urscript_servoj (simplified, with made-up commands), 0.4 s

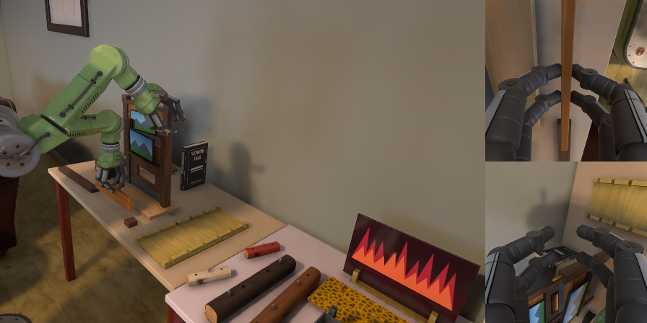R joints -6 -20 80 75 136 107 -42, 610 -189 381, 73 -10 -68, -68 -22 -70, 24, tips 18 -20 146, 18 20 147, -18 20 147, -18 -20 147. L joints -14 2 50 43 39 -117 56, 537 86 72, 0 0 -100, -100 -6 0, 5, tips 19 11 146, 18 -11 146, -18 -11 146, -18 11 146. Torso joints 639. Base. Camera 50 -963 627, 71 61 -35, 68 -73 11
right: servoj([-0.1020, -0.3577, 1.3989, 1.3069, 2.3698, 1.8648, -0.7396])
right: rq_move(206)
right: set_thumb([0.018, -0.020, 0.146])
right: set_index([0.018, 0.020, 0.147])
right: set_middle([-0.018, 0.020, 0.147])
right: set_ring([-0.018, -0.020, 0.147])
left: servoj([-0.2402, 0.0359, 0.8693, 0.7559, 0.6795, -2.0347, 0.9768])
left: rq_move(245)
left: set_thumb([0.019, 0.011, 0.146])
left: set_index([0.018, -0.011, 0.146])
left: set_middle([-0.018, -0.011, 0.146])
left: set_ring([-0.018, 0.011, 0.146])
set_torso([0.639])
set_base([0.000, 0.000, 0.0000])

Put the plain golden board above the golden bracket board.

left: servoj([-0.2406, 0.0283, 0.9006, 0.7540, 0.6995, -2.0721, 0.9980])
left: rq_move(255)
left: set_thumb([0.019, -0.010, 0.136])
left: set_index([0.018, 0.018, 0.131])
left: set_middle([-0.018, 0.016, 0.131])
left: set_ring([-0.018, -0.017, 0.131])
set_base([0.000, 0.000, 0.0003])
